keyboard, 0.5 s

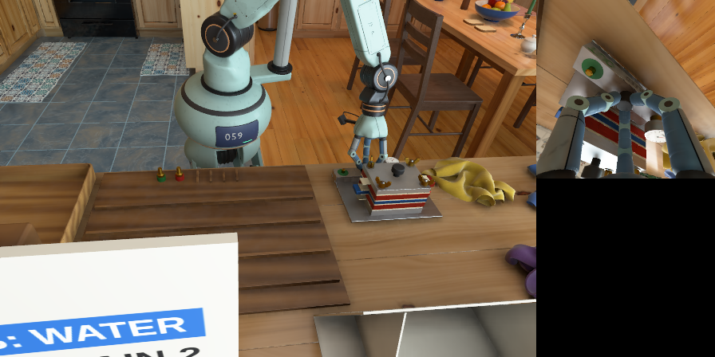R 309 630 851, 2 97 -24, 94 6 32, 18, tips 0 -16 144, 12 9 144, -18 9 148. Base. Camera 681, 3 63 77, 100 -5 0

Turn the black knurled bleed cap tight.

> f1 i2 e58 l15 x15 index 0 -1 -1
